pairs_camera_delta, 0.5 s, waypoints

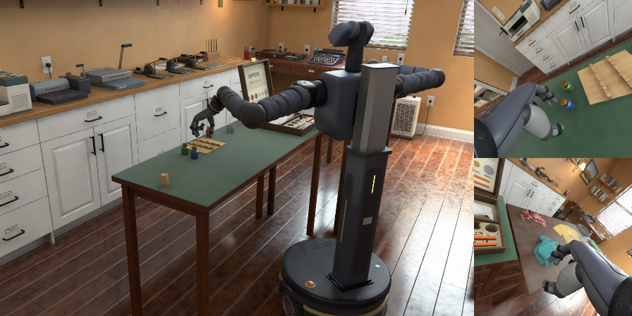R 666 -369 2421, -7 85 52, -23 -52 82, 39, tips 15 20 124, 24 74 126, 7 74 125, -10 40 66, -21 39 59. L -150 -106 1910, -2 93 37, 96 12 -26, 43, tips 15 -18 124, 24 -76 126, 6 -76 125, -10 -40 66, -22 -39 59. Base. Camera 1510, 3 -93 -37

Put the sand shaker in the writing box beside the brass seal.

R: position x=+0 y=+1 z=+0 rotation rx=-0.2 ry=-0.4 rz=-0.5 grip=-1 thumb thumb_x=+0 thumb_y=+1 thumb_z=+0 index index_x=+0 index_y=+0 index_z=+0 middle middle_x=+0 middle_y=+0 middle_z=+0 ring ring_x=+0 ring_y=+0 ring_z=+0 little little_x=+0 little_y=+0 little_z=-1 | L: position x=-58 y=+42 z=-100 rotation rx=-0.1 ry=-13.4 rz=-4.7 grip=+1 thumb thumb_x=+0 thumb_y=+0 thumb_z=+0 index index_x=+0 index_y=+0 index_z=+0 middle middle_x=+0 middle_y=+0 middle_z=+0 ring ring_x=+0 ring_y=+0 ring_z=+0 little little_x=+0 little_y=+0 little_z=+0 | base forward=+0 left=+0 turn_left=-0.1
